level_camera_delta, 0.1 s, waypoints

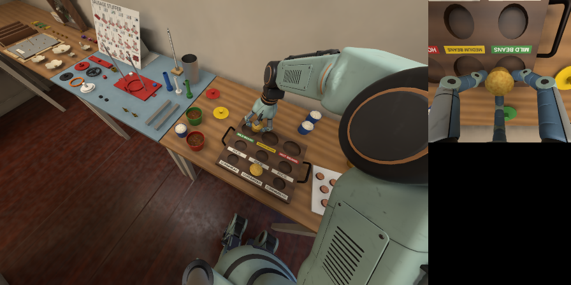R 197 525 382, 1 100 0, -49 0 87, 48, tips 0 -32 146, 28 16 146, -28 16 146. Base. Camera 613, 0 88 48, 100 0 0

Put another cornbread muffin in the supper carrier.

R456499445500499502485t500503499i497499499m503498498 B500501500
